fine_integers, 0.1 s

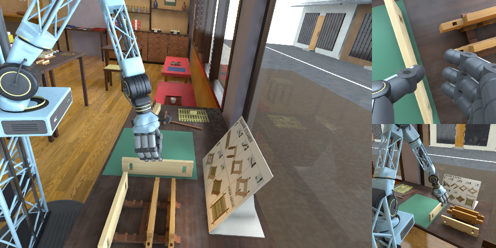R 560 -190 145, 24 -20 -95, -49 -87 6, 27, tips 0 -27 176, 30 24 178, 0 24 178, -30 24 178. Camera 479 -937 663, 23 86 -45, 97 -21 9
56042,-18969,14538,28787,-7444,4292,2706,0,-2659,17603,3034,2395,17846,0,2377,17833,-3034,2411,17819

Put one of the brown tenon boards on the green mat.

56398,-20514,14522,28287,-8739,3764,2706,0,-2641,17605,3034,2460,17842,0,2387,17828,-3034,2451,17821
